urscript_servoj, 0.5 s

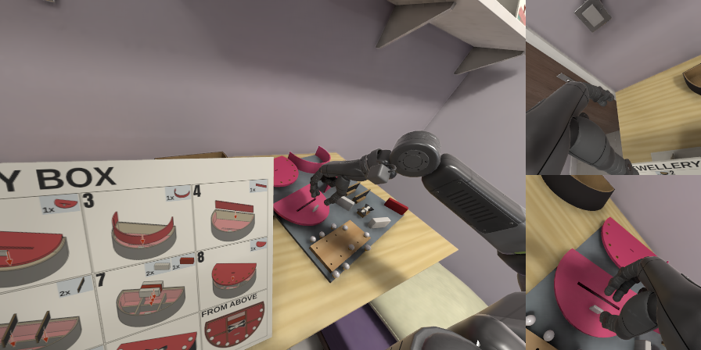R joints 103 113 -62 126 99 -71 11, 374 -450 88, 0 0 -100, 100 9 0, 22, tips 15 29 124, 24 65 125, 6 65 125, -10 40 66, -21 39 60. L joints 150 17 -66 69 85 -115 51, 510 84 405, 0 0 -100, -100 0 0, 96, tips 15 12 123, 23 -106 124, 6 -106 125, -10 -40 67, -21 -39 60. Torso joints 95. Base. Head -38 22. Camera 230 -60 388, 57 -57 -59, -59 -78 20
servoj([1.7949, 1.9747, -1.0750, 2.1957, 1.7284, -1.2393, 0.1868]) # right
rq_move(197) # right
set_thumb([0.015, 0.029, 0.124]) # right
set_index([0.024, 0.065, 0.125]) # right
set_middle([0.006, 0.065, 0.125]) # right
set_ring([-0.010, 0.040, 0.066]) # right
set_little([-0.021, 0.039, 0.060]) # right
servoj([2.6217, 0.3003, -1.1549, 1.1984, 1.4841, -2.0104, 0.8968]) # left
rq_move(0) # left
set_thumb([0.015, 0.012, 0.123]) # left
set_index([0.023, -0.106, 0.124]) # left
set_middle([0.006, -0.106, 0.125]) # left
set_ring([-0.010, -0.040, 0.067]) # left
set_little([-0.021, -0.039, 0.060]) # left
set_torso([0.095])
set_base([0.000, 0.000, 0.0000])
set_head([-0.6705, 0.3871])

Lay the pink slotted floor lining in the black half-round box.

servoj([1.7692, 2.0118, -1.1678, 2.2264, 1.6847, -1.1314, 0.1731]) # right
rq_move(198) # right
set_middle([0.005, -0.106, 0.125]) # left
set_ring([-0.010, -0.040, 0.066]) # left
set_base([0.000, 0.000, 0.0002])
